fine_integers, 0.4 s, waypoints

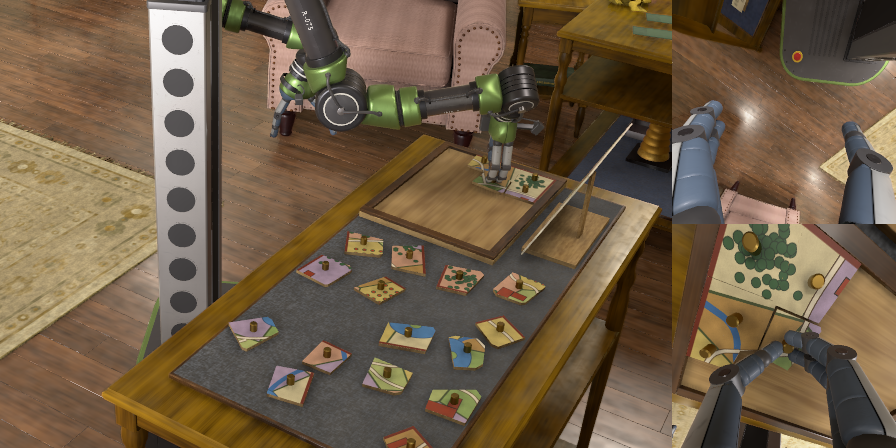R 550 -138 842, -1 0 -100, 9 -100 0, 3, tips 0 -9 145, 12 9 147, -12 11 147. L 128 221 739, 16 0 -99, -99 0 -16, 126, tips 0 75 145, 12 -74 147, -12 -74 147. Base. Camera 217 -2001 1826, 0 85 -52, 100 3 6
54986,-13829,84242,31361,1466,-90,254,0,-945,14519,1151,917,14670,-1152,1122,14664,12832,22068,73853,-21367,21391,-1732,12610,0,7518,14543,1152,-7409,14653,-1152,-7409,14653,0,0,0

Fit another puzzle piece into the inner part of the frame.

55274,-13642,83600,31359,1464,-61,134,0,-953,14528,1151,915,14670,-1151,1119,14663,12833,22069,73854,-21361,21385,-1735,12610,0,7519,14543,1151,-7410,14652,-1151,-7410,14652,-6,-24,-1
